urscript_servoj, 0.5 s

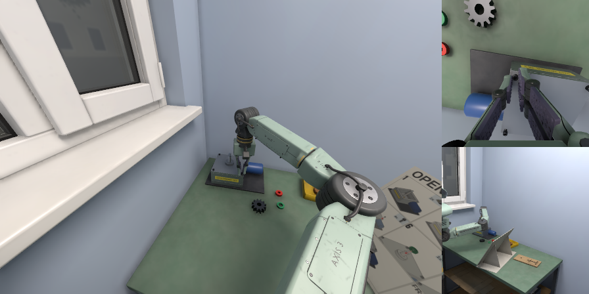R joints 34 100 -79 86 -81 102 -141, 774 97 100, -1 0 -100, -25 97 0, 9. Torso joints 603. Base. Camera 242 27 536, 82 26 -51, 30 -95 0
servoj([0.5865, 1.7385, -1.3784, 1.4931, -1.4082, 1.7753, -2.4571])
rq_move(235)
set_torso([0.603])
set_base([0.000, 0.000, 0.0000])

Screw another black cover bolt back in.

servoj([0.6076, 1.8051, -1.4488, 1.5002, -1.3414, 1.6996, -2.0454])
rq_move(239)
